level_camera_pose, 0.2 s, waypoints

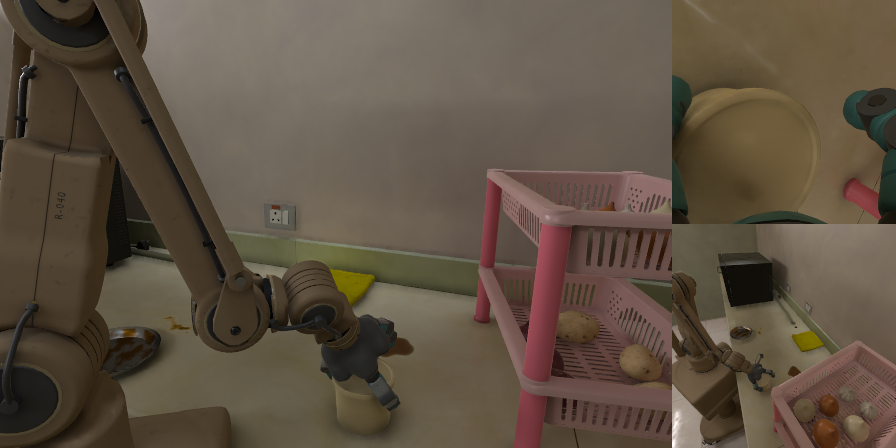R 58 385 568, 41 79 46, 91 -31 -29, 102, tips 0 -72 121, 45 26 121, -53 30 120. Camera 1369, 0 24 97, 100 0 0
R514596392541579546591469471102t500500500i500500500m500500500

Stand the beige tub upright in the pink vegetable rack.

R514596392541579546591469471086t500506501i498499500m510495500
